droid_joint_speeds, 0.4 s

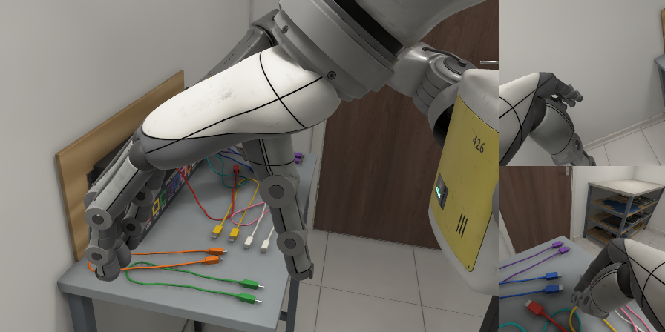R joints 98 62 -117 97 -79 101 36, 493 -387 82, 15 -46 -88, -94 -33 1, 0, tips 18 44 133, 18 58 134, 7 47 74, -11 44 66. L joints 100 109 -66 109 -77 82 -154, 463 403 396, 0 0 -100, -100 0 0, 104, tips 9 10 133, 25 -112 135, 6 -113 135, -11 -113 131. Torso joints 675. Base. Camera 423 642 585, 6 -89 -46, -100 -9 4

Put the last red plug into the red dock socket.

[-0.22, -0.08, -0.01, -0.45, 0.00, -0.10, -0.19, 1.00, 0.000, 0.000, 0.000, -0.002, -0.002, 0.001, 0.000, 0.000, 0.008, 0.000, 0.000, 0.000, 0.00, 0.00, 0.00, 0.00, 0.00, 0.00, 0.00, 0.00, 0.000, 0.000, 0.000, 0.000, 0.000, 0.000, 0.000, 0.000, 0.000, 0.000, 0.000, 0.000, 0.000, 0.000, 0.000, 0.000]
